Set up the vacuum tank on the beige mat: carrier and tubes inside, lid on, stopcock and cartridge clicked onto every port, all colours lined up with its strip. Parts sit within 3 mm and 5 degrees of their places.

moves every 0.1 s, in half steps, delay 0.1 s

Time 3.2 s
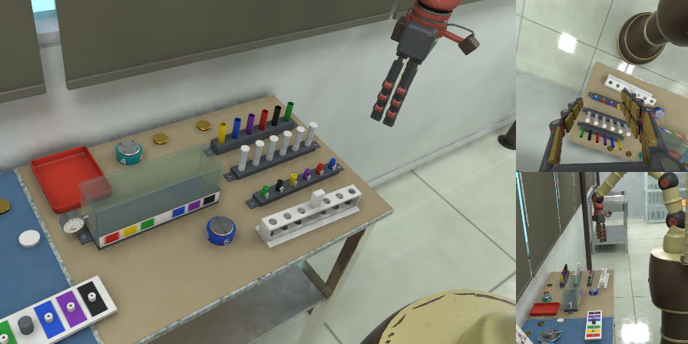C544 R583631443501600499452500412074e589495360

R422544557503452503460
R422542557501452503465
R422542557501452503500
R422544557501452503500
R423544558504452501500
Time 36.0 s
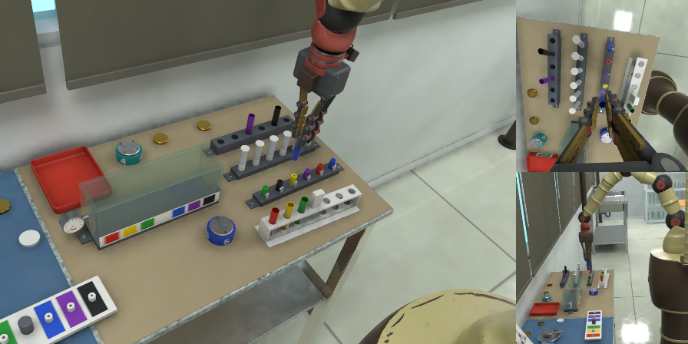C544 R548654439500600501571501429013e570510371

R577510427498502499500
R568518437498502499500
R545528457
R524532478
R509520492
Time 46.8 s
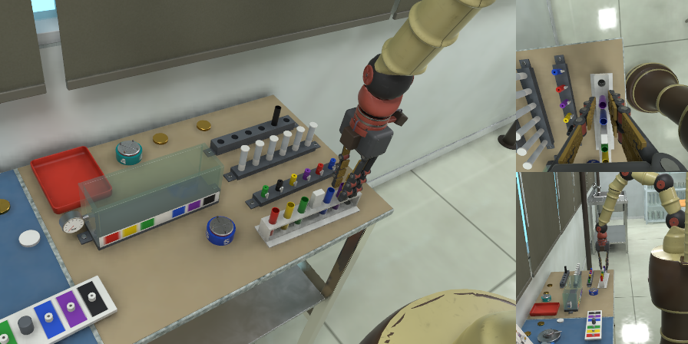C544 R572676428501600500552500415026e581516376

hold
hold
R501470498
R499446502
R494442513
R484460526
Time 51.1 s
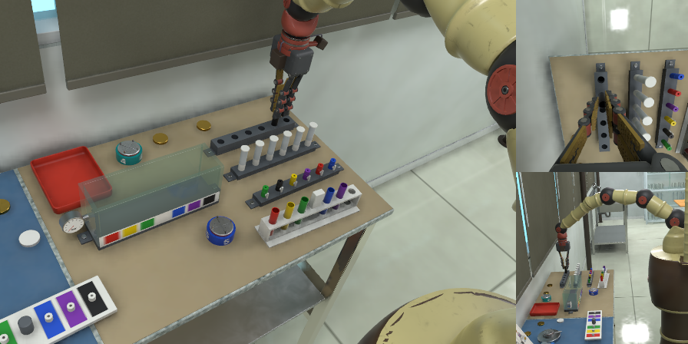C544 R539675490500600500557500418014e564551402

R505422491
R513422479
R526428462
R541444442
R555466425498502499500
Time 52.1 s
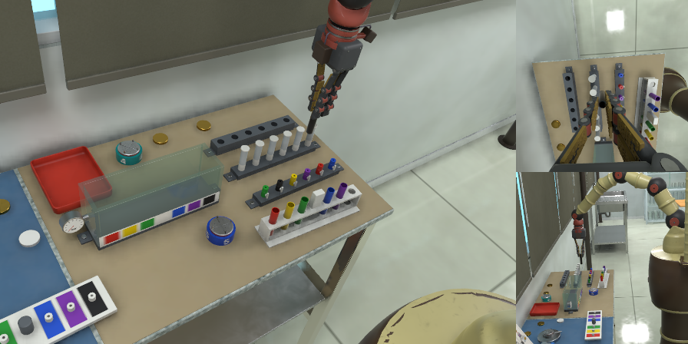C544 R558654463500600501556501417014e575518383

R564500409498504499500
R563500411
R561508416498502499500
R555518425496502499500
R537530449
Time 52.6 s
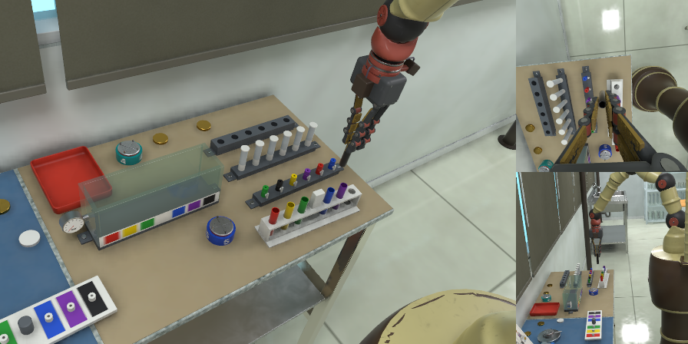C544 R574655440499600501553501415014e584508370

R518532474
R505522491501500498500
R501506496
hold
hold
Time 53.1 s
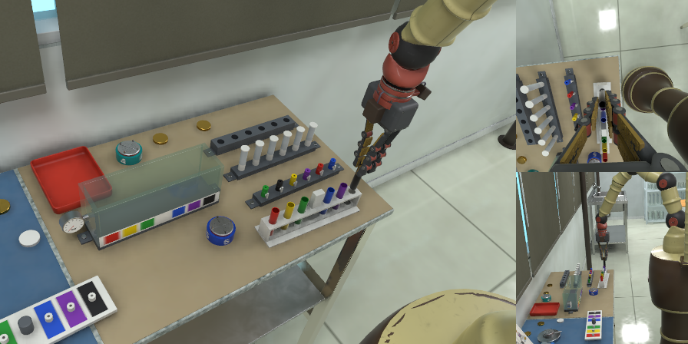C544 R580662433500600500553500415014e586509370

hold
R500506500501500498500
R500518500
R500524500501500498500
R501526498
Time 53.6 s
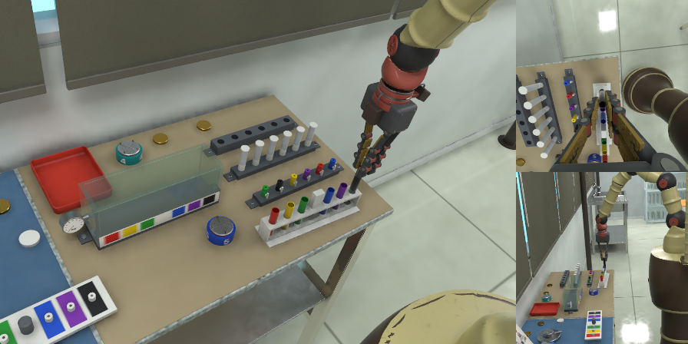C544 R580664433501600500553500415014e585510371

R501532498
R501538496
R501534496
R501524498
R501510498
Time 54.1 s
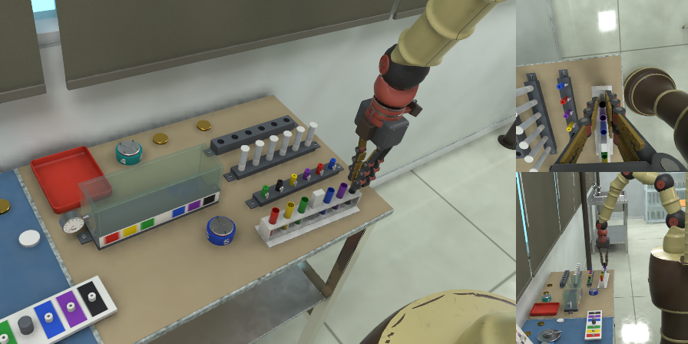C544 R580673433501600500553499415014e585516376

hold
hold
hold
hold
hold
R498496499
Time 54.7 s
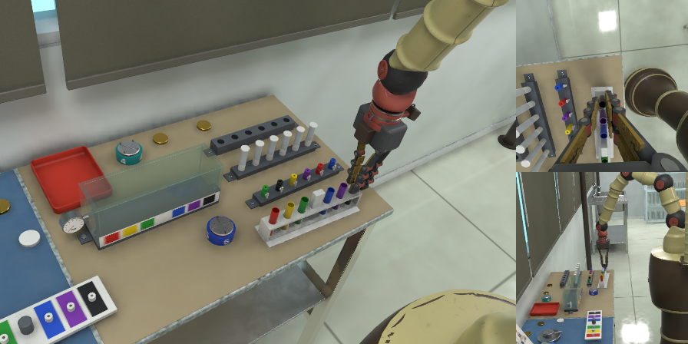C544 R580675433501600500553500415014e585517377

hold
hold
hold
R501496498500500500512
hold
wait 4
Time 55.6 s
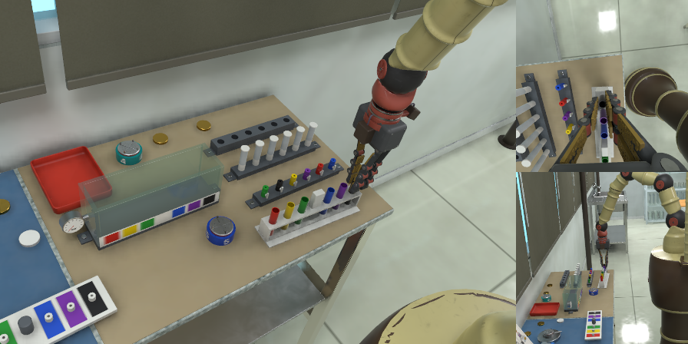C544 R580675433502600500553499415016e585517377

hold
hold
hold
hold
R499472497
R497448497500500500503
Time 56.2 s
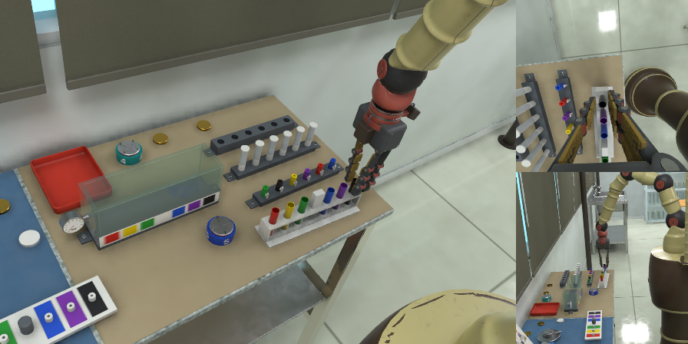C544 R580675433502600500553499415026e585517377

R486442490
R471456479
R448470465
R428478455499500502500
R422488449
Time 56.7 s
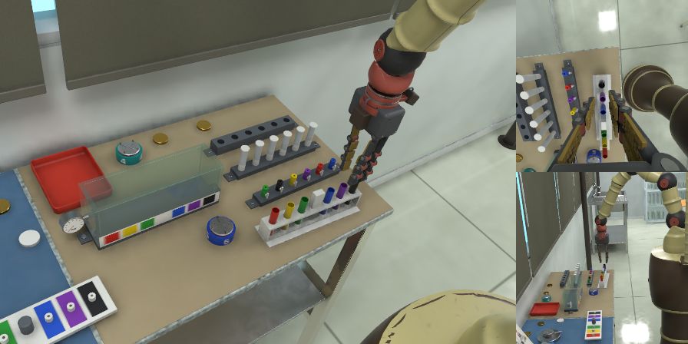C544 R572663428502600500553500415029e582509369

R427494452
R448506465
R469514478
R486512490
hold
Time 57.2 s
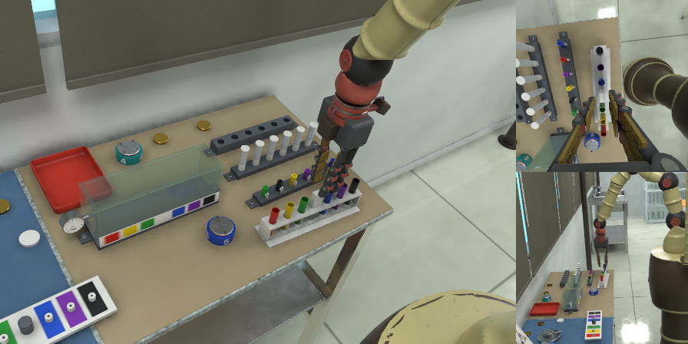C544 R557665419501600500552500415029e574507364

R503498499499500502500
hold
R503500499
R501512498
R501526498500500500478
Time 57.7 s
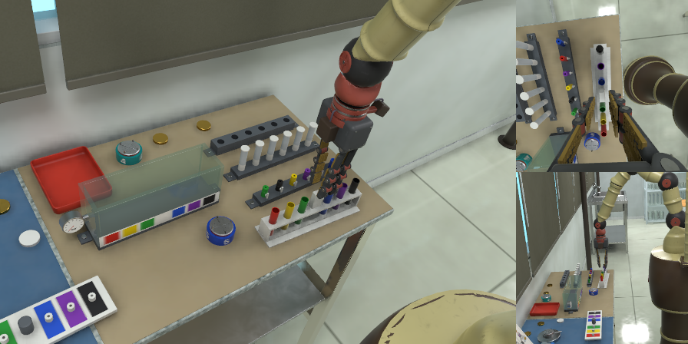C544 R557665419500600500552500415029e574508365

R503532499
R503528499
R503516499
hold
hold
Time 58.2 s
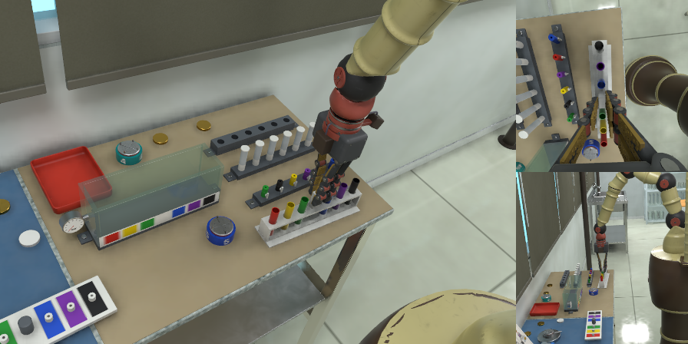C544 R557673419501600500552500415014e572512369

hold
hold
hold
hold
hold
Re497494516
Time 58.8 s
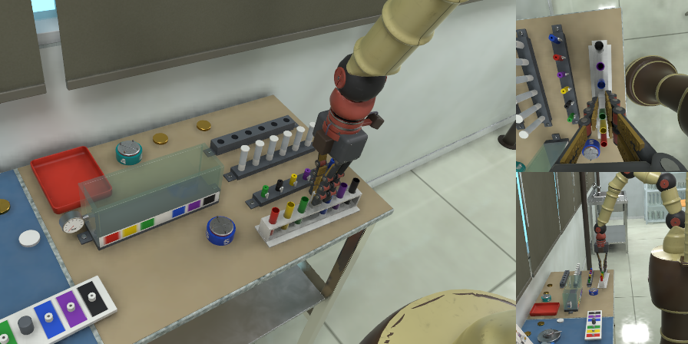C544 R557673419501600500552500415013e572512369

R503494499
hold
hold
hold
R501474498
R501452498
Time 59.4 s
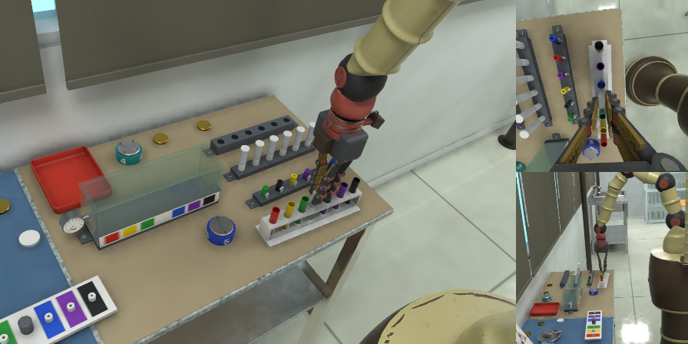C544 R557672419501600500552500415013e572512370

R492434498
R483430495
R458430493498500499500
R432434490496498499500
R414446488497498497500
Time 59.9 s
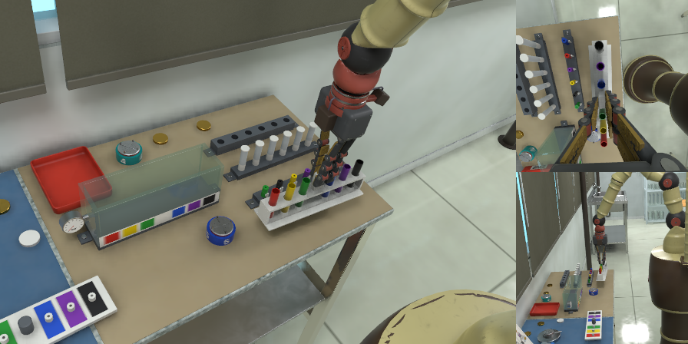C544 R553657418501600500552500415013e573503360

R404460485497498497500
R403468483497496497500
R402468484
R402470484498498499500
R402470484496498499500
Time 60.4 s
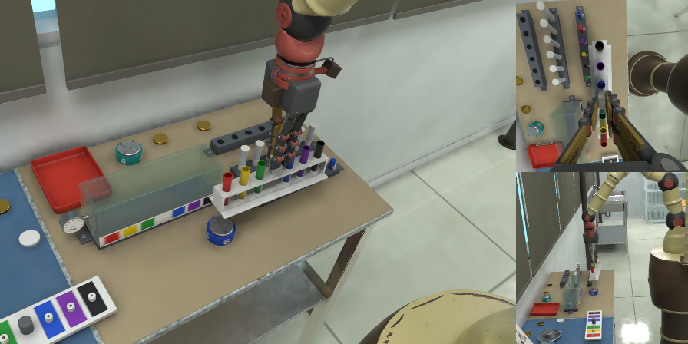C544 R528647415505600498554496416013e562501355

R402470484496496499500
R402470484496496499500
R404470485496498499500
R404472485498498499500
R409480484499498497500
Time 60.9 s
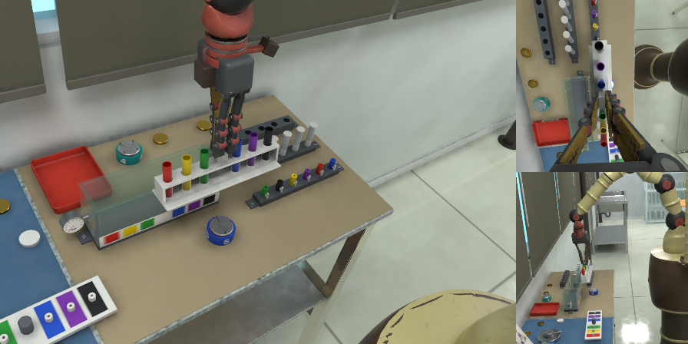C544 R501640411508600495556491418013e549503353

R416494487497498497500
R438514489
R462526495
R484512497
R499488497
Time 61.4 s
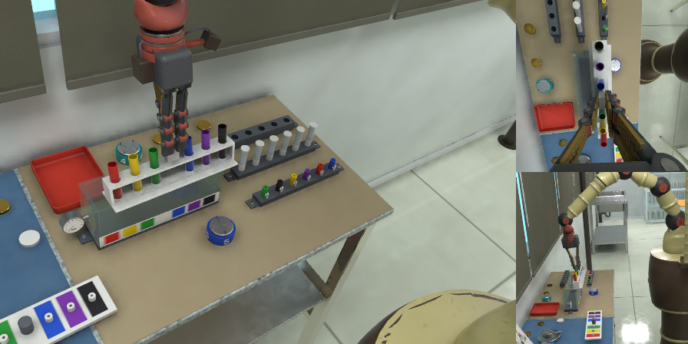C544 R481641408510599493557488419013e537511355

R505482497
hold
hold
hold
hold
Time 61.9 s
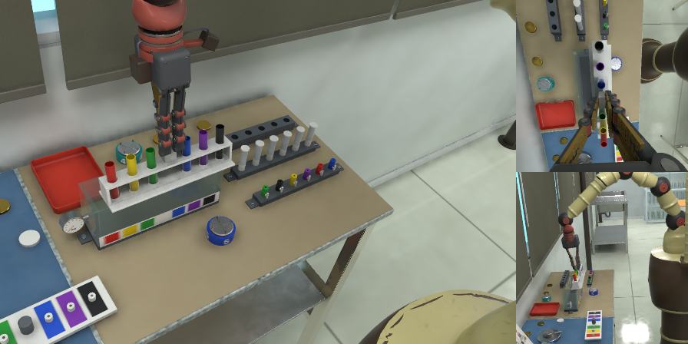C544 R481640408510599493557489419013e537510354

R504494499
hold
R506494500
hold
hold
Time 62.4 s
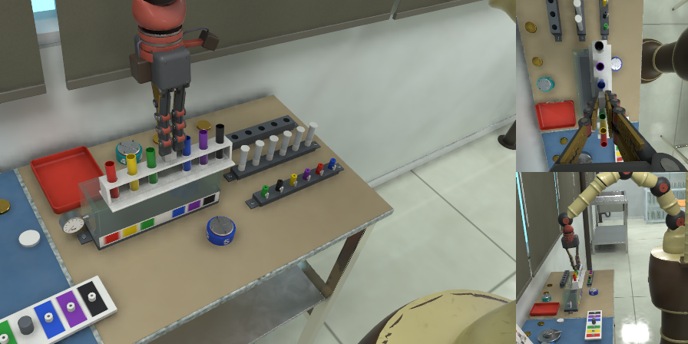C544 R481640408510599493557489419013e537510354

hold
R493496510
R483498520
R479502527
R480504523
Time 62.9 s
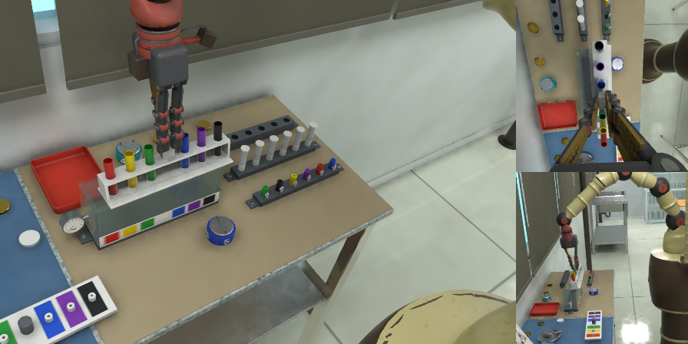C544 R479640410510599493557489419013e536512356

R481504515
R484506505
R485510502
R485510502
R491512501
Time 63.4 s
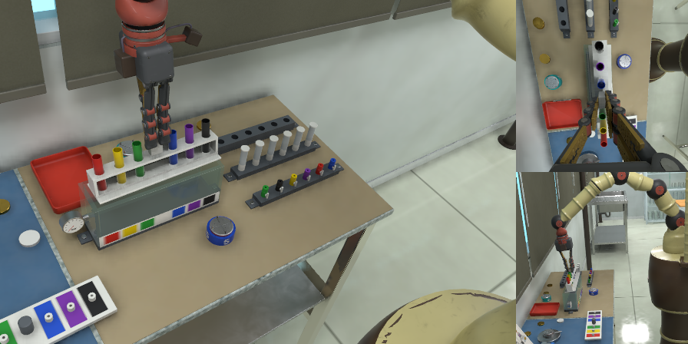C544 R473643414510599493557489419013e532517359

R503516499
R513512493507500511500
R521502488513500519500
R518494489512500516500
hold
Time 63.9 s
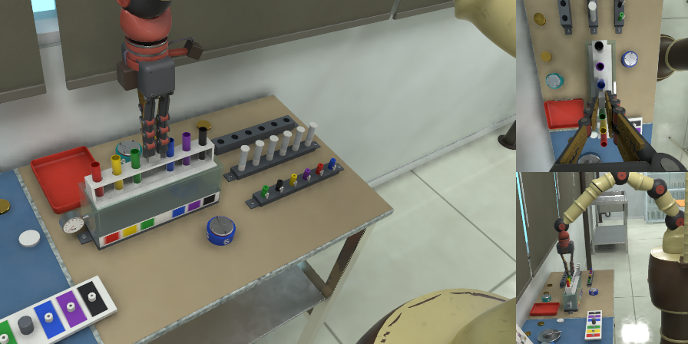C544 R474648413503600498558497418013e534515357

R502498501
hold
hold
hold
hold
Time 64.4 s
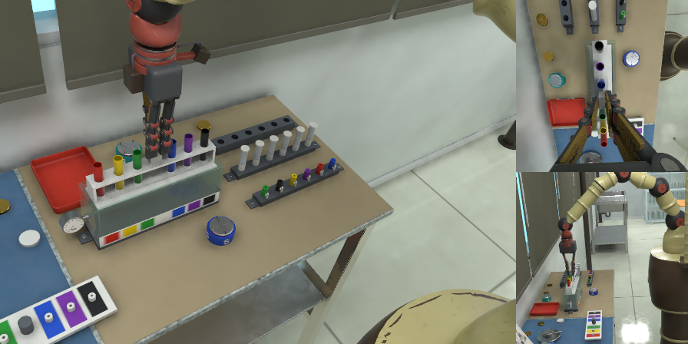C544 R474648413501600500558499418013e535514356

R503494497
hold
hold
hold
hold
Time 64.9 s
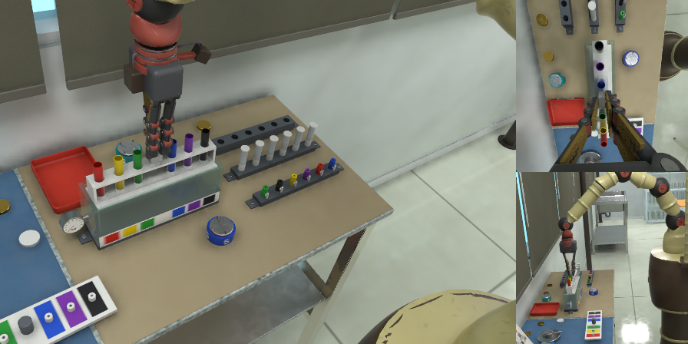C544 R475647413501600500558499418013e536513356

R503518499
R503542499
R503560499
R502560501
R503556499
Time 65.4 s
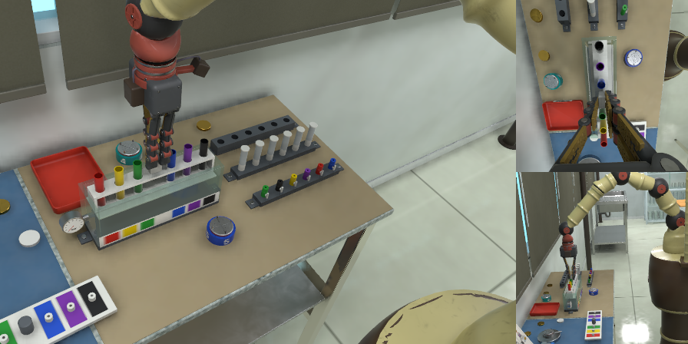C544 R474655413501600500558499418013e533518358

R503546497
R503532497
R503522499
R502510501
hold
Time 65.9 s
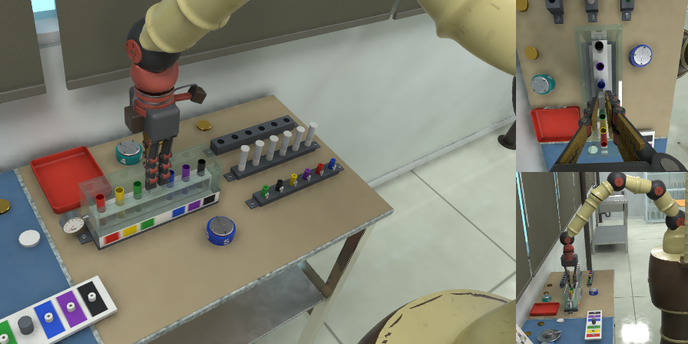C544 R475668412501600500558499418013e529525361

hold
hold
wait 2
R502498501
hold
hold
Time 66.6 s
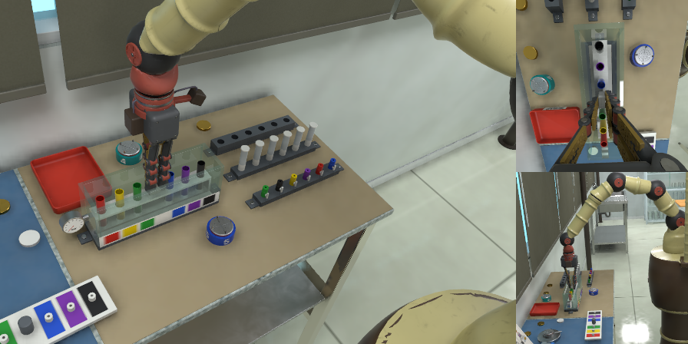C544 R474669413501600500558499418013e529525362

hold
hold
R503496499500500500510
R503496499500500500508
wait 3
R503496499
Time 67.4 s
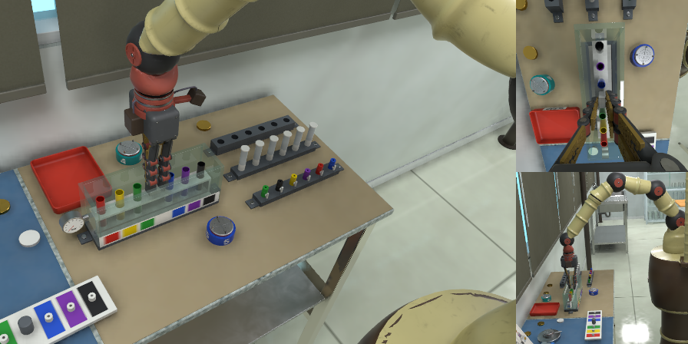C544 R474669413501600500558499418019e529526362

hold
hold
R503462499
R501430496500500500515
R493430483
R486458464
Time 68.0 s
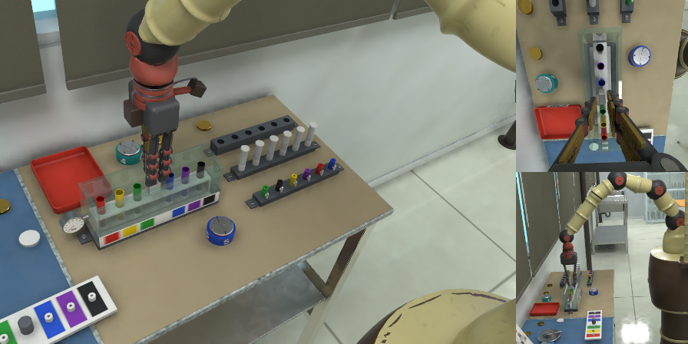C544 R474662413501600500558499418021e531521360

R470482441
R458492420500498500500
R451500407
R452504404
R452506404499498502500
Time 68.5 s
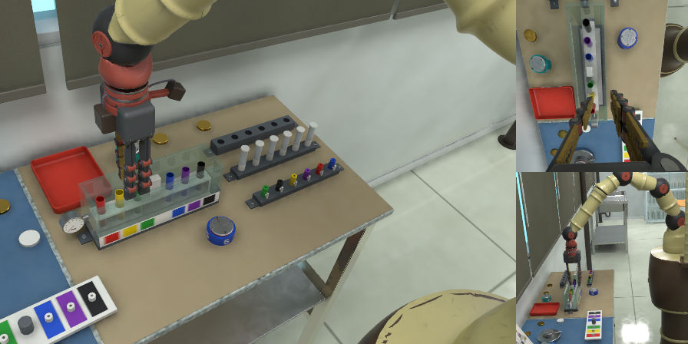C544 R465657396501600500558500419037e528517350

R452506406
R452504406
R452506404
R450506403
R450508403497498501500
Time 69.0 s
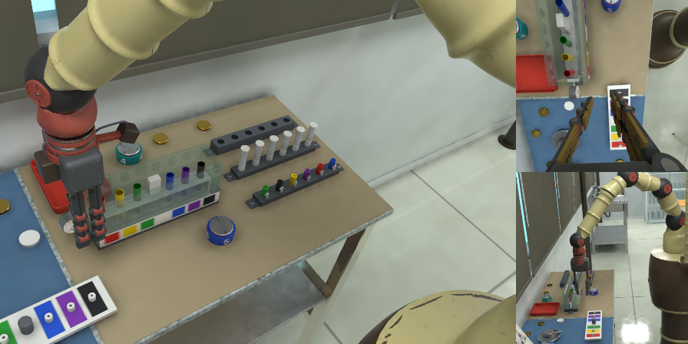C544 R451660370501600501559500419037e520518337

R452512406
R455522409499498502500
R463540424
R472558441
R485560468
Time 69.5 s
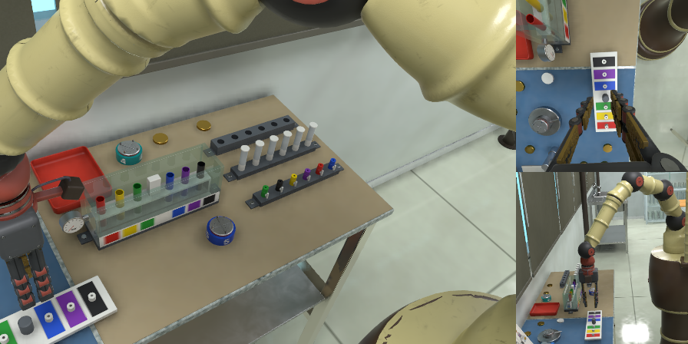C544 R438666346500600501560500420037e511523326

R495548488
R503524497
R504504499
hold
hold
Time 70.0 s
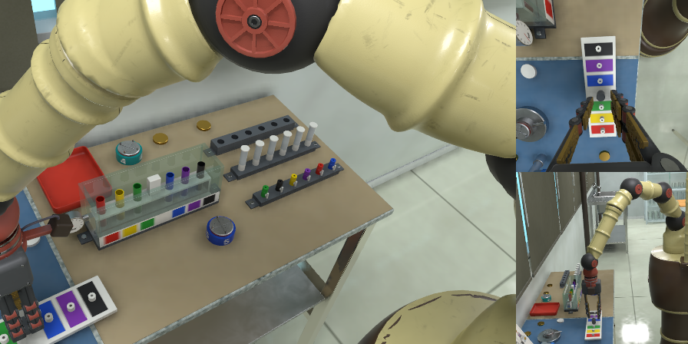C544 R436677342500600500560500420037e506530324

R501512504
R500528508500500500473
R501534504
R502528501
R504514499
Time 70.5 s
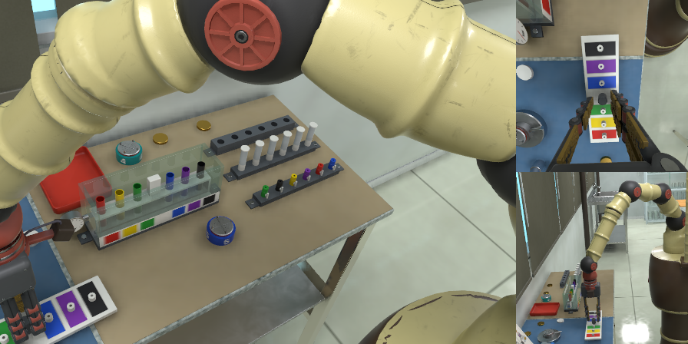C544 R436682343500600500560500420037e504534325

R503500499
hold
hold
hold
hold
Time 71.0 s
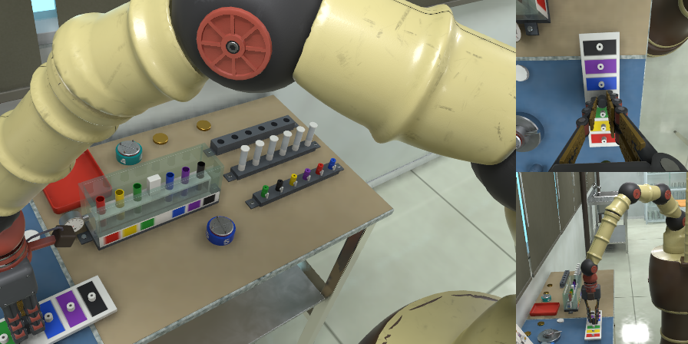C544 R436684343500600500560500420019e503536326

R503468499
R502436501
R501408503
R508400507
R516400524
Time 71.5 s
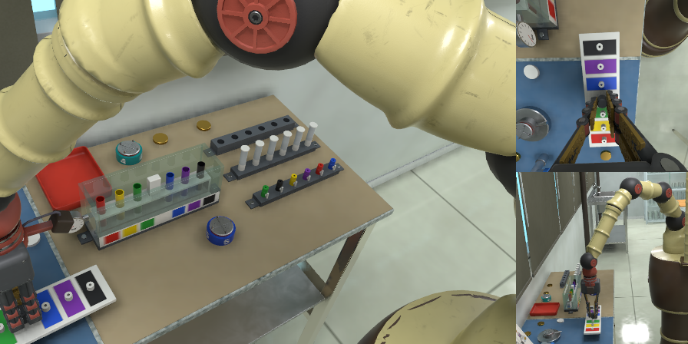C544 R436674343500600500560500420018e507528325

R528410544
R539434569
R549456586
R555472594501502498500
R555480594
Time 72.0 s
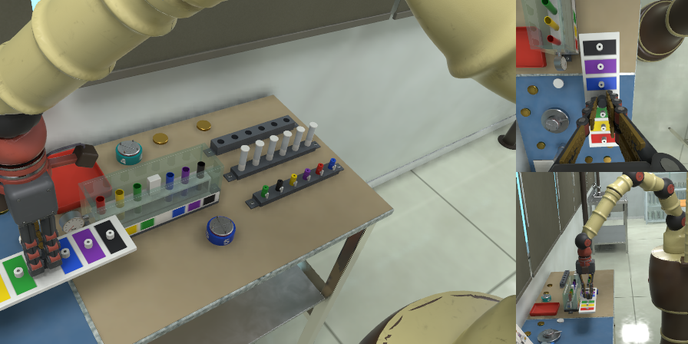C544 R444655357500600500560500420018e519516330

R555484594
R555484594500502500500
R557484595
R557484595
R557484595503502499500
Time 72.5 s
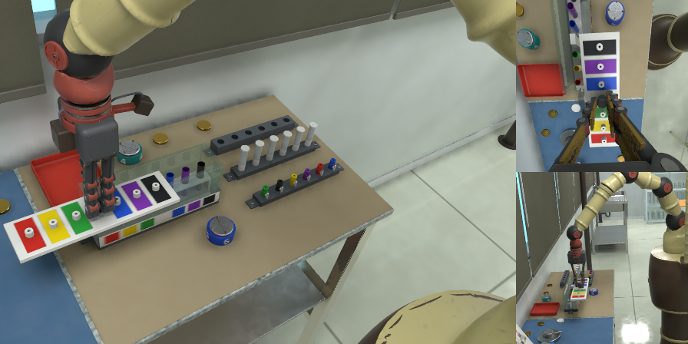C544 R458651383500600499559499419018e527514342

R555486594
R553492592
R549498584
R537508562502502501500
R524516537
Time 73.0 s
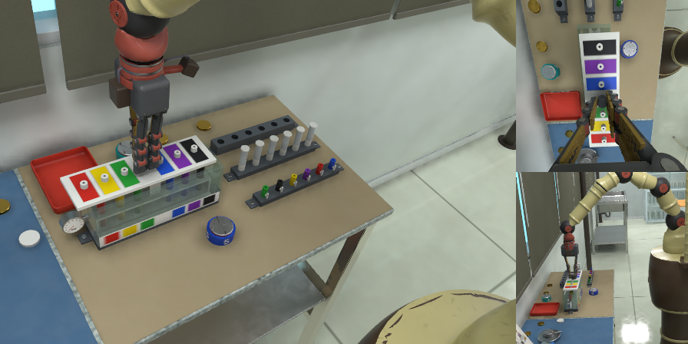C544 R471650408500600499558499419018e534515354

R512512514
hold
hold
hold
R503504499
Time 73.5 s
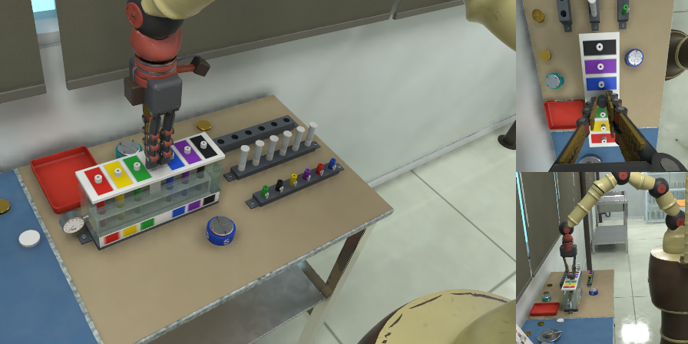C544 R474653413500600500558500418018e534516357

R504514501
R504520499
R503516499500500500500
R503506499
hold
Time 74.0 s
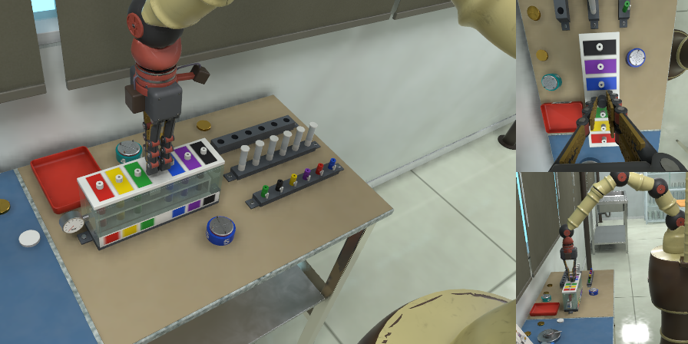C544 R475658413501600500558500418018e533519359

hold
R503496499500500500514
hold
hold
hold
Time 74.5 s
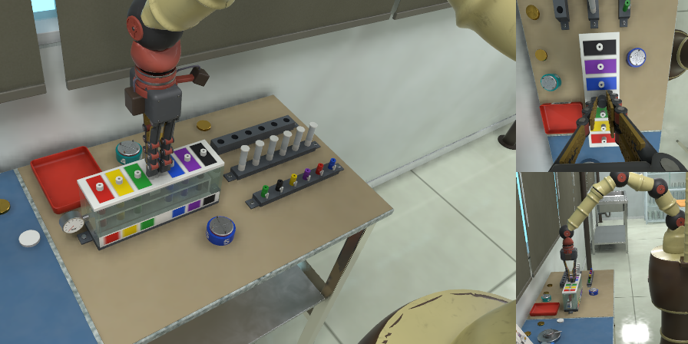C544 R475658413501600500558500418018e533519359

hold
hold
hold
hold
R503468499
R504444499
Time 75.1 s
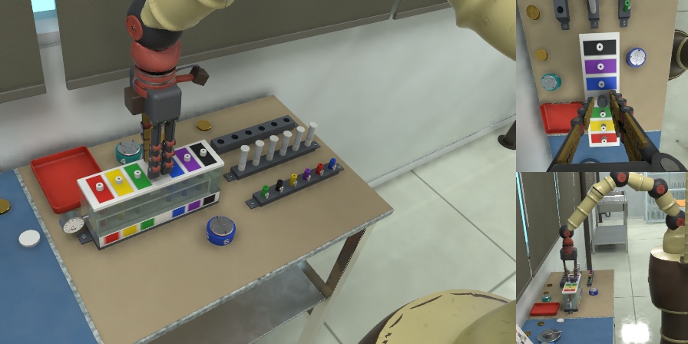C544 R475658413501600500558500418032e532519359

R517444505
R536470511498504499492
R554488523500522500500
R570502530500542500500
R586512535500550500500
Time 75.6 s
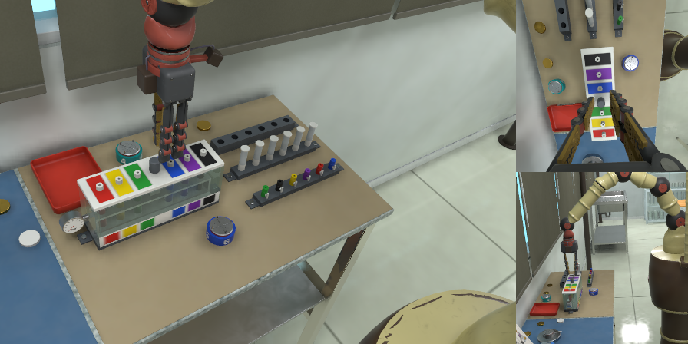C544 R481649416500600500552500415032e539513358

R593516539500550500500
R595520540501548498500
R595520540501546498500
R595522540501546498500
R596520542502546501500
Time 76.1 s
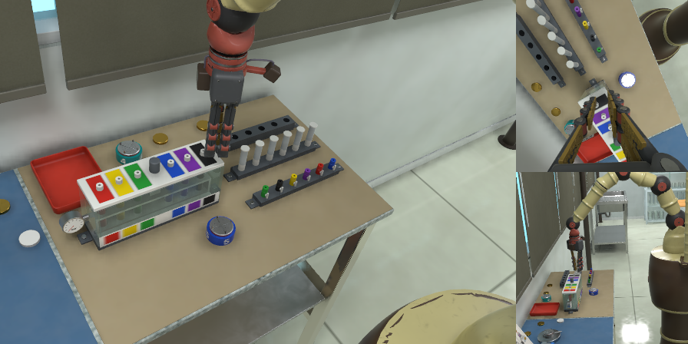C544 R504654426500600499509499400024e549513364

R596520540503546499500
R597520538501546498500
R595522540501546498500
R594522542501546498500
R595520540501548498500
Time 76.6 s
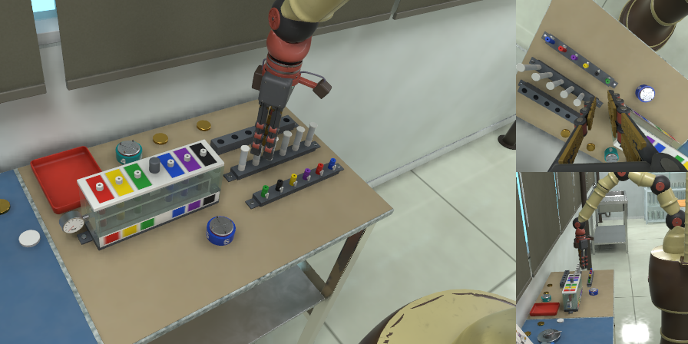C544 R530661437500600500466500406024e560515372

R595520540502548501500
R595522538502548501500
R591526537501548498500
R580532533501542498500
R566538529501534498500
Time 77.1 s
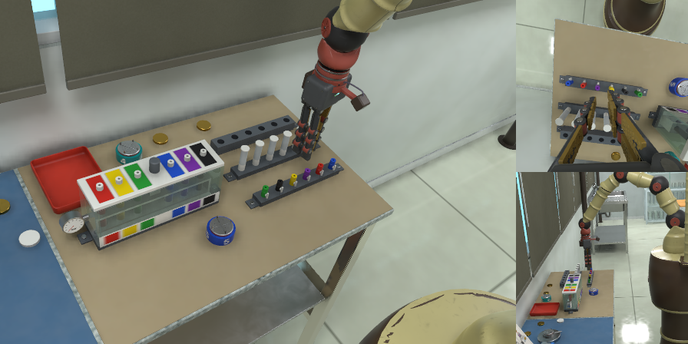C544 R554667448500600499429499430024e572520381

R545540518503520499500
R523538507
R506522500
R501504498
hold
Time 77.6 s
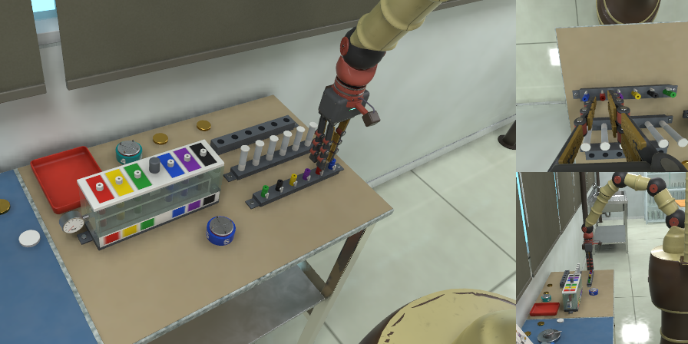C544 R565678453500600500418500442024e577527387

hold
hold
hold
R498498499
R496498499
hold
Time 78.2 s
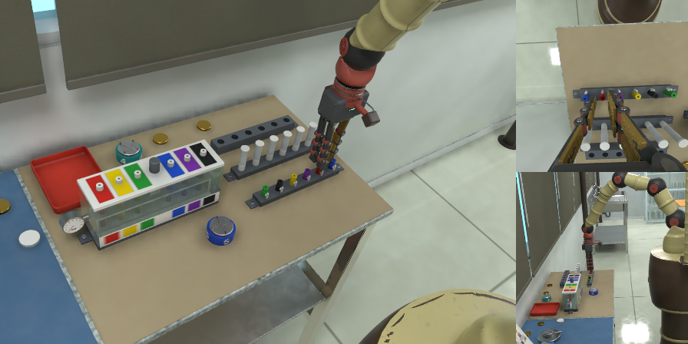C544 R565678453500600500418500442024e577527387

hold
hold
R501506496
R503518497
R503522497
R503518499500500500483
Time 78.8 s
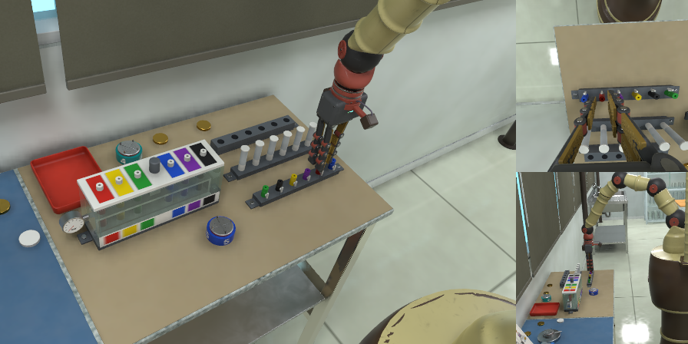C544 R564680452500600500418500442024e577528388

R501510498
Re493508517
R499498497
hold
R501498498
